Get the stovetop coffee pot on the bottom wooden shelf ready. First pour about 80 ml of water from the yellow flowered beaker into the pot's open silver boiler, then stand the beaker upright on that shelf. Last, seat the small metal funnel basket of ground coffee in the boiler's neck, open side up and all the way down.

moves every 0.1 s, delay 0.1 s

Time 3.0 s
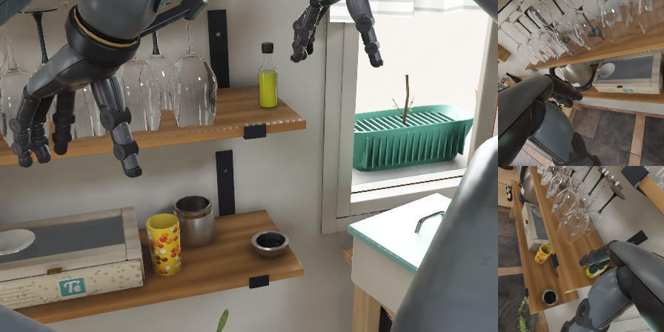C524 R530541450500600500413500549096t517487622i529606624m506607625r482607621e618554427 L455553388500600500586500450096t517513622i529394623m506393625r482393621e445526294

hold
R502500496
R504501490
R511504488498502501500
R519508490495504502500
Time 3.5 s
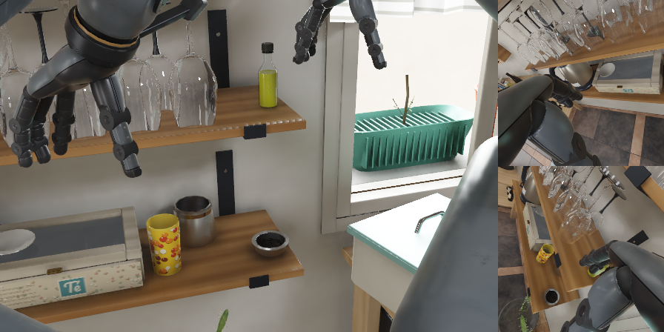C524 R532542446500600499413500550096t517487622i529606623m506607625r482607621e619557427 L455553389500600500586500450096t517513622i529394623m506393625r482393621e445526294

R526515498491507503500t500503501i500498501m500499500r500499500
R530524507487509504500t500507502i500496501m500498500r500498500
R527532513485510505500t500503501i500498501m500499500
R521539514484510506500m500498500r500498500e515532475
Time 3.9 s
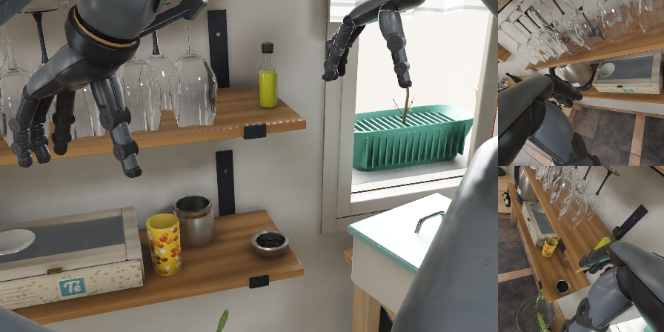C524 R544552448492598483420504560096t517492623i529603624m506606625r482605621e625570419 L456553388500600500586500450096t517513622i529394623m506393625r482393621e445526294

R510541512485510506500t500498499m500498500
R501541509486510506500t500499500i500499500m500497500r500498500
R492541508488510505500t500501500
R486540508489511505500i500498500m500498500r500498500
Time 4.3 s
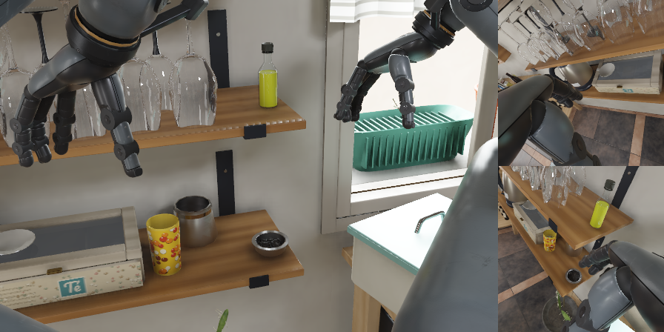C524 R545570452479591464429511570096t517491623i529602624m506603625r482603621e629581410 L456553388500600500586500450096t517513622i529394623m506393625r482393621e445526294

R481538508491512505500
R477535508493513505500t500502500i500498500m500498500r500498500
R474533508495513506500
R472531509497514506500i500498500e500505494
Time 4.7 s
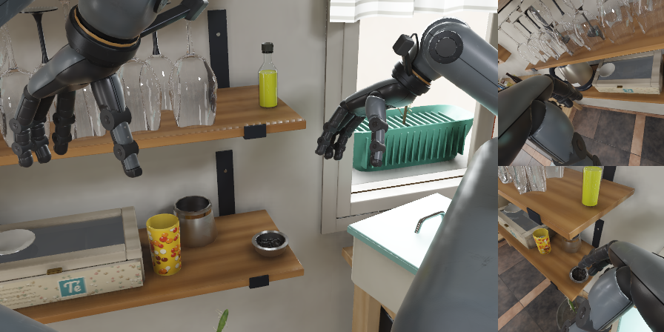C524 R535585455465584459442515580091t517493623i528600625m506601625r483601621e629586406 L456553389500600500586500450096t517513622i529394623m506393625r482393621e445526294

R470530510498516506500t500501500m500498500r500498500
R469529511499517506500t500502500i500499500m500499500r500499500
R468528512501518507500i500499500m500497500r500498500
R467527512503519508500t500502500i500499500m500499500r500499500
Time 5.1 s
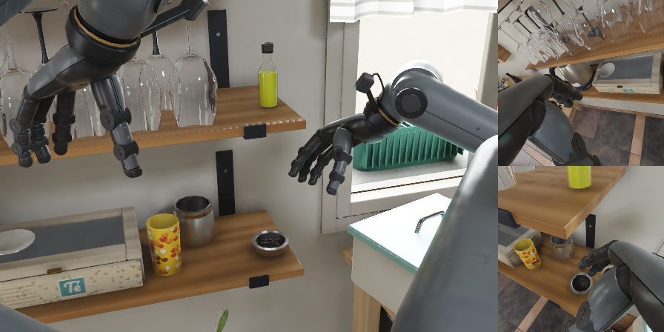C524 R521598460448579467462513592087t517495623i528598625m506599624r483599621e627589405 L456553388500600500586500450096t517513622i529394623m506393625r482393621e445526294

R466525511505519510500t500503500i500498500r500497500
R464524509506519512500m500499500r500499500
R462523504506518514500t500504500i500498500r500497500
R460521499506517516500t499501500m500497500
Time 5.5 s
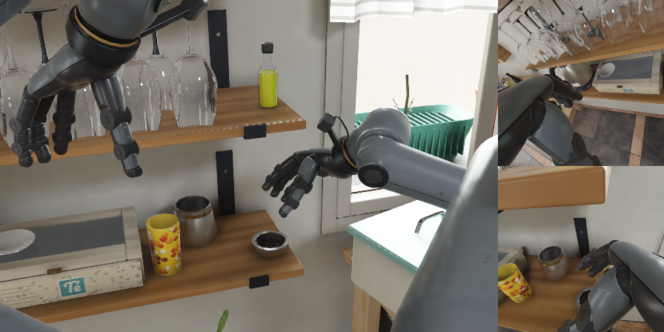C524 R506609465429570489487502599082t517499623i528596625m506598624r483597621e619602403 L456553389500600500586500450096t517513622i529394623m506393625r482393621e445526294

R460520495504515516500i500499500
R459519490503512516500t500499500
R460517488502510515500
R461515486500509514500
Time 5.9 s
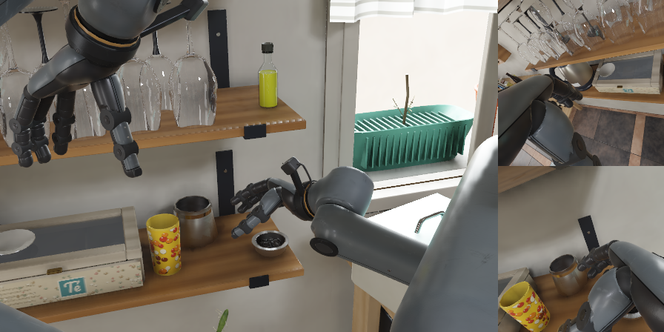C524 R488616463415552507506497600080t517499623i528595625m506596624r483595621e599622388 L455553389500600500586500450096t517513622i529394623m506393625r482393621e445526294

R467512487499507512500e462519469
R475509490499505509500e477510483
R486506495499503506500e489504493
R495503498
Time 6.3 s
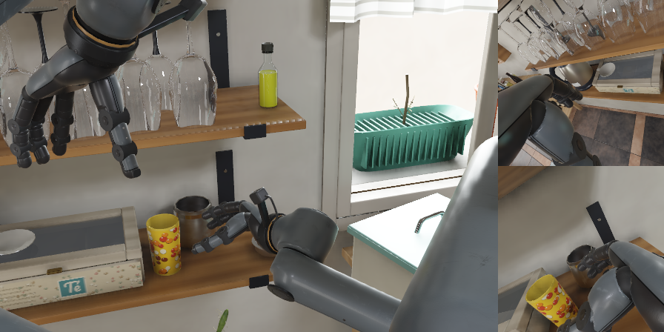C524 R477620459409540513515500599080t517499623i528595625m506596625r483595621e587627379 L455553388500600500587500450096t517513622i529394623m506393625r482393621e445526294

R500500500
hold
hold
R500500500
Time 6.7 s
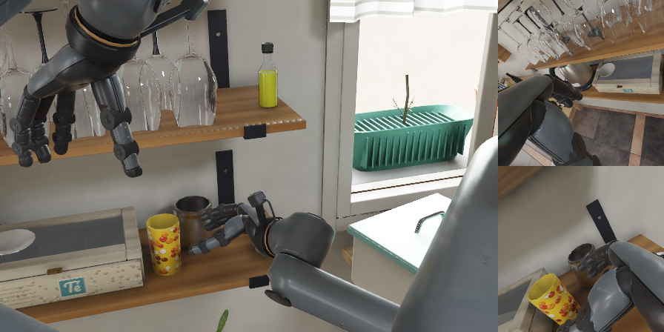C524 R477620459409539513515500599080t517499623i528595625m506596625r483595621e587627379 L456553388500600500586500450096t517513622i529394623m506393625r482393621e445526294

R499501501
R495503502
R490504504
R484507506e490500512
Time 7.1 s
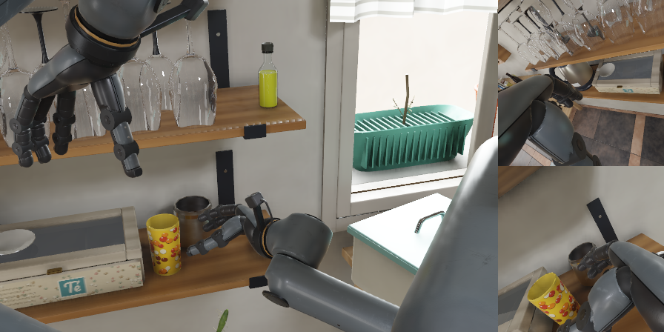C524 R475621460409539513515500599080t517499623i528595625m506596625r483595621e585628380 L456553389500600500586500450096t517513622i529394623m506393625r482393621e445526294

R480509507i500499500m500499500e490499518
R477508506e484500514
R477507505t500502500r500498500
R479505503i500499500m500498500
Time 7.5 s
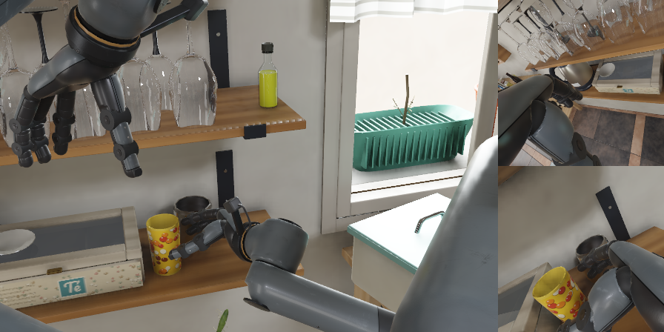C524 R465625463409539513515500599079t517499623i528594625m506595624r483595621e578628385 L456553389500600500586500450096t517513622i529394623m506393625r482393621e445526294

R482503502t500502500i500497500m500497500r500497500
R487501502t500506501i500496501m500498500e491500507
R493500501t500501500i500499500r500499500e497499509
R497500501e500499506
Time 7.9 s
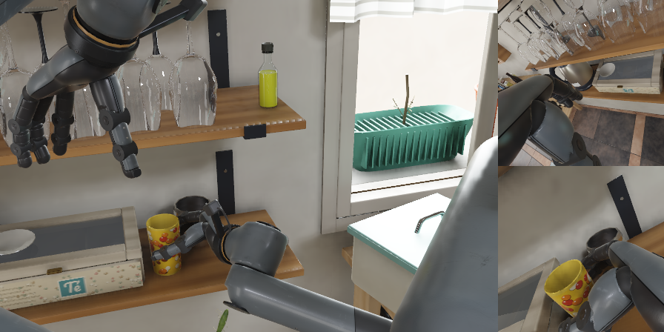C524 R459626464409539514515500599072t517503624i528591625m506592624r483592621e573628388 L455553388500600500587500450096t517513622i529394623m506393625r482393621e445526294

R499500500
hold
Rt500504500i500496500m500497500r500497500
Rt500510500i499490500m500491500r501491500
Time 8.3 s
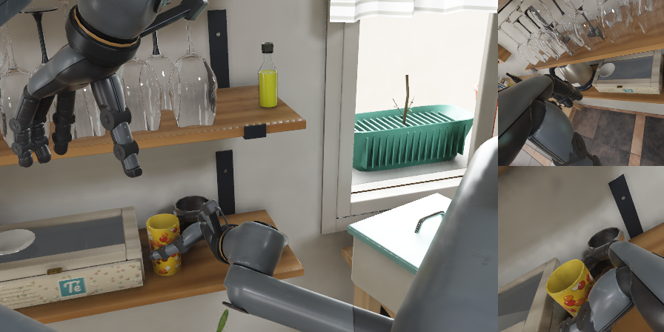C524 R459626464409539513515500599073t517502623i528591625m506592625r483591621e573628389 L455553388500600500586500450096t517513622i529394623m506393625r482393621e445526294

Rt500513500i499487500m500488500r501488500
Rt500512500i499488500m500488500r501488500
Rt500511500i499488500m500488500r501488500
Rt500499500i500499500m500500499r500495500
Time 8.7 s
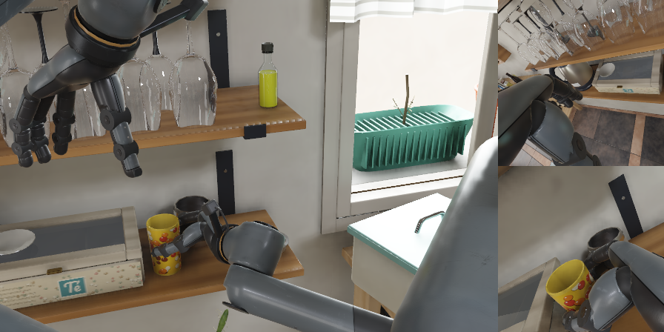C524 R459626464409539514515500599049t517513624i526578625m506579625r485577621e573628389 L456553389500600500586500450096t517513622i529394623m506393625r482393621e445526294

Rt500506500i500498500m500501500r500499500
Rt501515498i500495499m500500499r500499500
Rt501520497i499492498m500496499
Rt501517497
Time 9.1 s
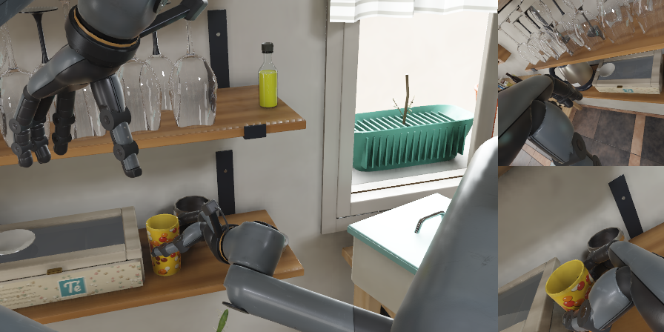C524 R459626464409539513515500599048t517515623i526578625m506579624r485577621e573628389 L455553388500600500586500450096t517513622i529394623m506393625r482393621e445526294

Rt501519497i499488498m500493499r500497499
hold
Ri499488499
R500499500m500494499
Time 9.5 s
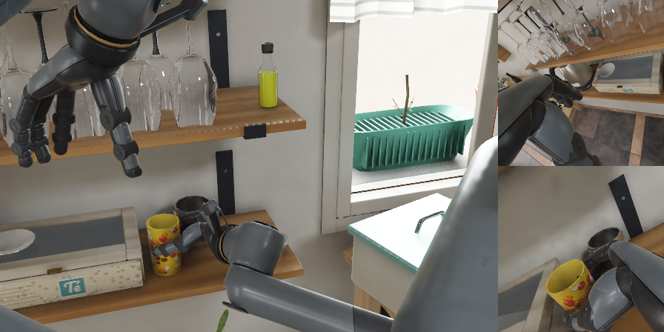C524 R459626464409539513515500599047t517515623i526578624m506579624r485576621e573628389 L455553389500600500586500450096t517513622i529394623m506393625r482393621e445526294

R501495500
R502491500501500499500
R505487502502502497500
R509484503502504495500
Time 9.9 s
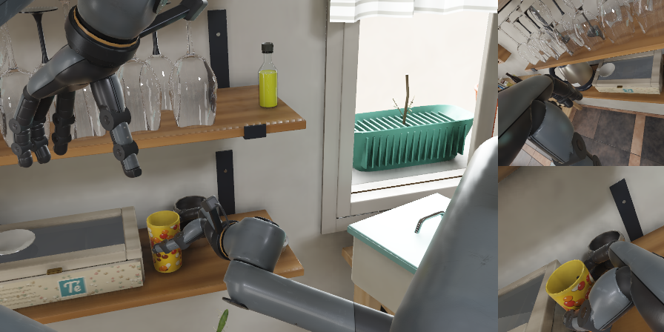C524 R460623464410541515516498599047t517515623i526578625m506579624r485576621e574627390 L455553389500600500586500450096t517513622i529394623m506393625r482393621e445526294

R514484505503505492500
R518485507504507490500
R521486509505508489500
R521488510505508488500e502497510
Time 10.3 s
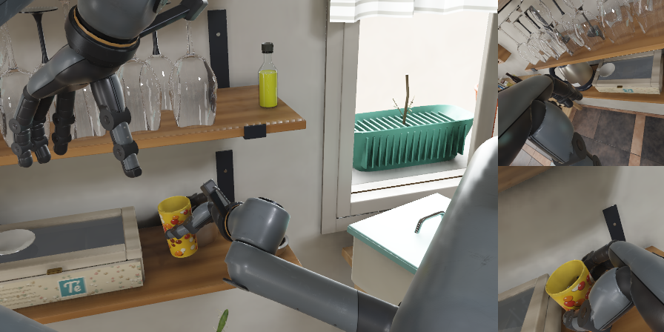C524 R468617468419552526525490596047t517515623i526578625m506579624r485576621e574627392 L455553389500600500586500450096t517513622i529394623m506393625r482393621e445526294

R520489511505508488500e500496511
R518490512505509488500e498496510
R517491514505509487500
R516493515505508487500
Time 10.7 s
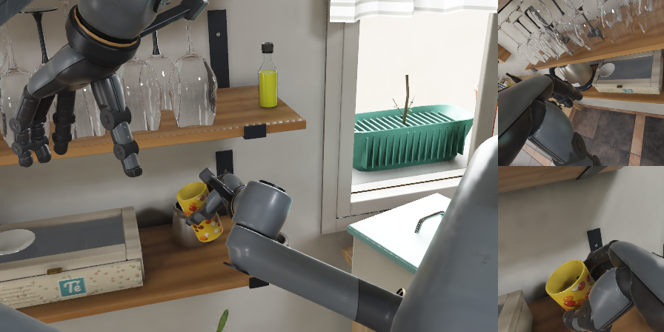C524 R477613473434563540534478591047t517515623i526578625m506579624r485576621e574625397 L456553389500600500586500450096t517513622i529394623m506393625r482393621e445526294

R514494517505508488500
R511496519505509488500
R508496521505509488500
R506499522505508488500
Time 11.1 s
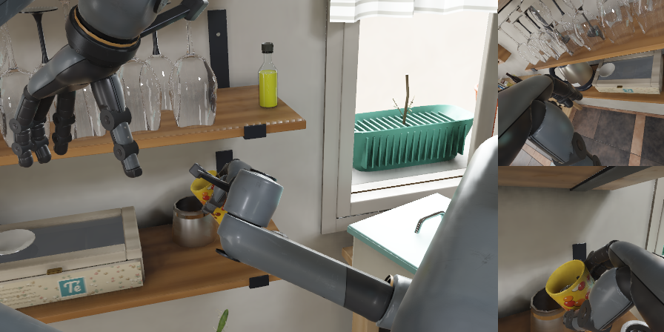C524 R482611482452571552540464584047t517515623i526578625m506579624r485576621e570623402 L456553389500600500586500450096t517513622i529394623m506393625r482393621e445526294

R503500523505508488500
R500500523505507489500e487491518
R499501519504506492500
R499501513502504494500
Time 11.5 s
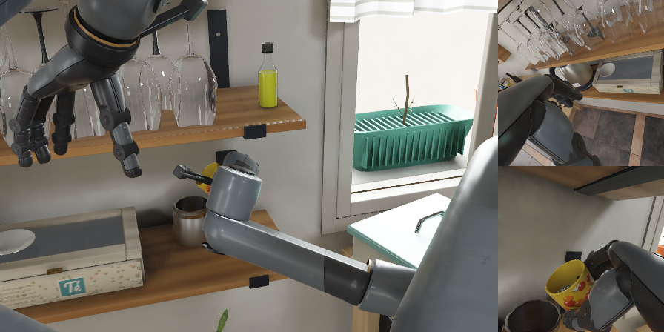C524 R484612492470573561542452577047t517515623i526578625m506579624r485576621e564620409 L455553389500600500586500450096t517513622i529394623m506393625r482393621e445526294

R499500506501502497500
R500499501
hold
hold
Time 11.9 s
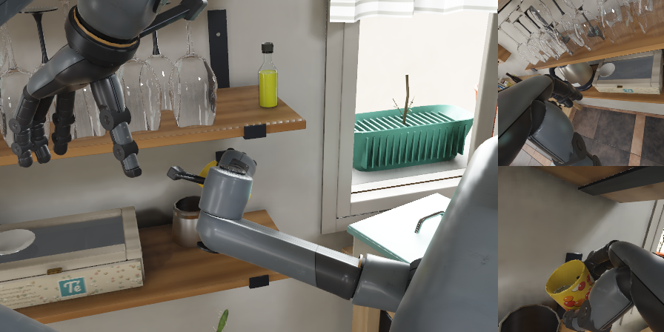C524 R484612494473573563542451576047t517515623i526578625m506579624r485576621e563619410 L455553389500600500586500450096t517513622i529394623m506393625r482393621e445526294

hold
hold
Rt503519497r500498500
hold
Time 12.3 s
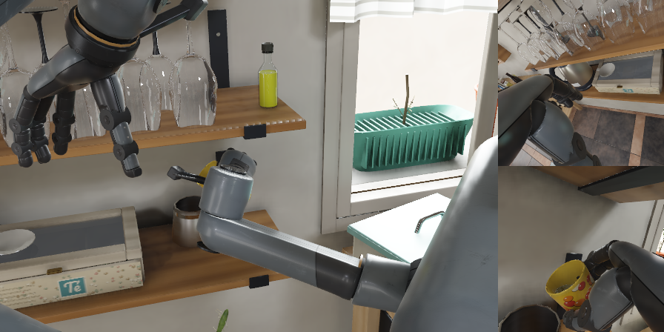C524 R484612494473573562542451576047t517515624i526578625m506579624r485576621e563619410 L455553389500600500586500450096t517513622i529394623m506393625r482393621e445526294

hold
hold
hold
hold
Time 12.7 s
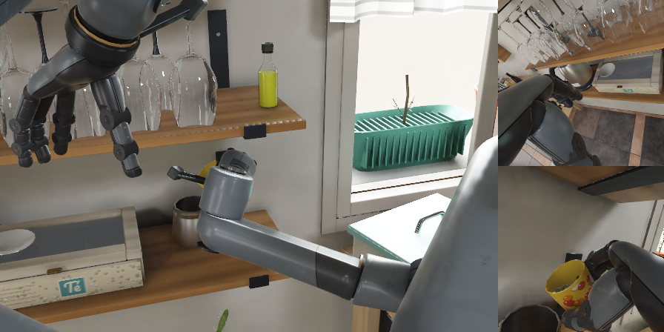C524 R484612494473573562542451576047t518515624i526578625m506578624r485576621e563619410 L455553389500600500586500450096t517513622i529394623m506393625r482393621e445526294

hold
hold
hold
hold
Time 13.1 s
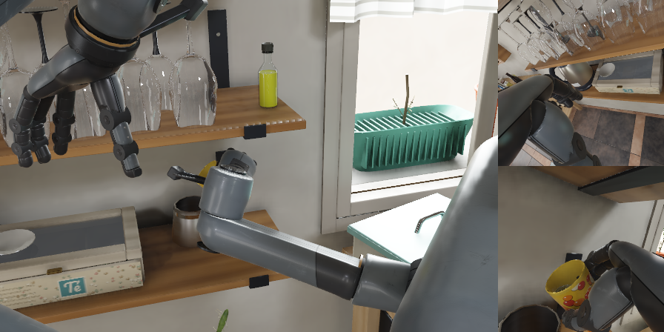C524 R484612494473573562542451576047t518515624i526578625m506578624r485576621e563619410 L455553389500600500586500450096t517513622i529394623m506393625r482393621e445526294

R500499500500500498500
R499499501500500495500
R499499501501500492500t501519497
R499500500501500491500
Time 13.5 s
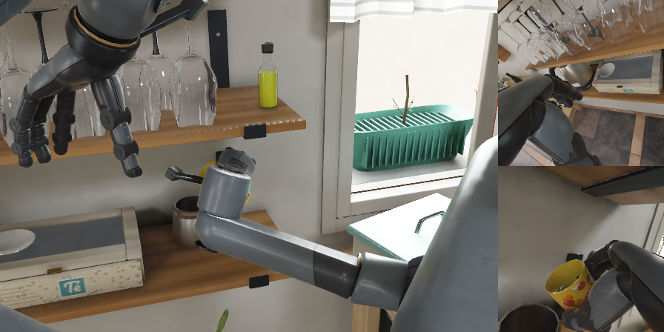C524 R483612495478575563539448576047t518515624i526578625m506578624r485576621e562618411 L455553389500600500586500450096t517513622i529394623m506393625r482393621e445526294

R500501500501500491500
R500500500501500492500
R500500499501500493500
R500501499501500494500
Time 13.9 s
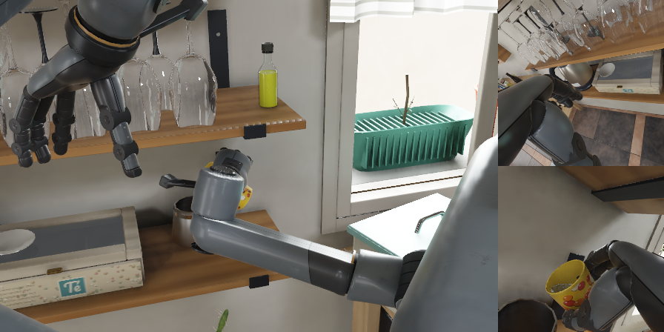C524 R484613495487576564532442575047t518515624i526578625m506578624r485576621e561617412 L455553389500600500586500450096t517513622i529394623m506393625r482393621e445526294

R499501499501500494500
R499501500501500494500
R500501500500500495500
R500501499500500495500
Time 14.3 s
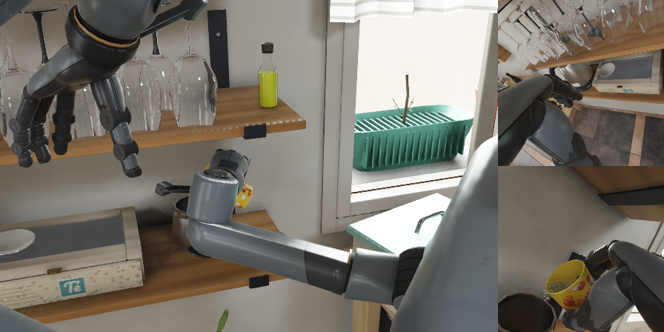C524 R484614495494576565527439574047t518515624i526578625m506578624r485576621e560617413 L455553389500600500586500450096t517513622i529394623m506393625r482393621e445526294

R500501499501500495500
R500500499501500494500
R499499500501500494500
R499499500501500495500t500519496m500495499
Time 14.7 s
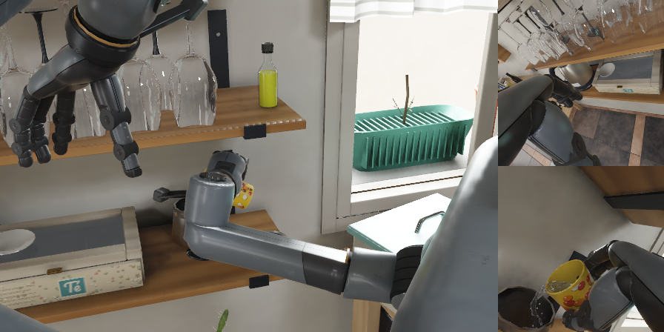C524 R484614495500576565522436574047t518515624i526578625m506578624r485576621e559616414 L455553389500600500586500450096t517513622i529394623m506393625r482393621e445526294

R499499500500500495500
R500498499500500495500
R500498499501500494500
R499499499501500494500
